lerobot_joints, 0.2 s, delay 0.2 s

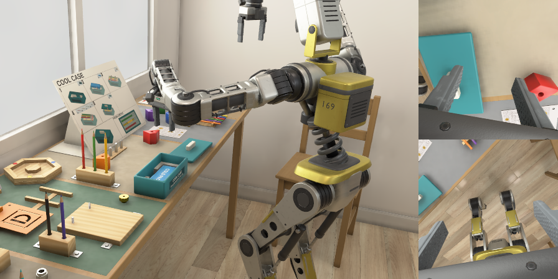R joints 145 12 -115 75 -36 97 -126, 401 -41 398, 0 0 -100, 0 -100 0, 110. L joints 54 73 -46 104 87 -98 126, 404 376 115, 1 -9 -100, 99 15 0, 63. Torso joints 363. Base. Camera -795 1300 654, 67 -65 -36, -68 -74 6
{"right_j1.pos": 145.2, "right_j2.pos": 11.5, "right_j3.pos": -114.9, "right_j4.pos": 74.6, "right_j5.pos": -36.2, "right_j6.pos": 97.2, "right_j7.pos": -125.9, "right_grip.pos": 100, "left_j1.pos": 54.1, "left_j2.pos": 73.0, "left_j3.pos": -46.1, "left_j4.pos": 104.1, "left_j5.pos": 86.7, "left_j6.pos": -98.4, "left_j7.pos": 125.7, "left_grip.pos": 58, "t1.pos": 363.2, "forward.pos": 0.0, "left.pos": 0.0, "turn_left.pos": 0.0}

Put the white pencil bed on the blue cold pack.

{"right_j1.pos": 144.9, "right_j2.pos": 11.3, "right_j3.pos": -115.0, "right_j4.pos": 74.0, "right_j5.pos": -36.3, "right_j6.pos": 97.3, "right_j7.pos": -126.1, "right_grip.pos": 100, "left_j1.pos": 54.0, "left_j2.pos": 73.2, "left_j3.pos": -46.1, "left_j4.pos": 104.2, "left_j5.pos": 86.7, "left_j6.pos": -98.3, "left_j7.pos": 125.7, "left_grip.pos": 58, "t1.pos": 363.2, "forward.pos": 9.6, "left.pos": -0.1, "turn_left.pos": -2.3}
